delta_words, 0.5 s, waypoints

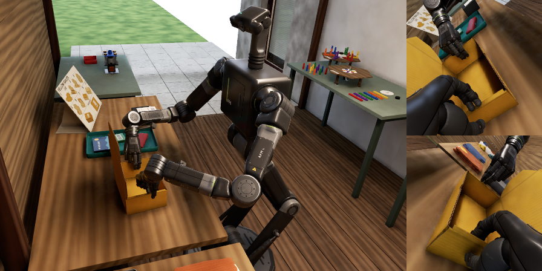R -265 873 1255, 0 98 -21, 25 -20 -95, 10, tips 15 33 123, 23 57 124, 7 59 124, -10 44 56, -22 41 51. L -162 830 1018, -2 100 2, 44 2 -90, 21, tips 15 -29 125, 24 -65 126, 7 -65 125, -10 -40 66, -21 -39 59. Base. Camera 1728, 2 48 87, 100 -5 0

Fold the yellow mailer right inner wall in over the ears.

R right 1 down 17 away 3 tipaway 5 close 10t503529488i499490496m498489495r500499500l500500500 L right 1 down 12 tipnear 1 tipright 1 open 6t500500500i501490502r500500500l500500500 B500500500
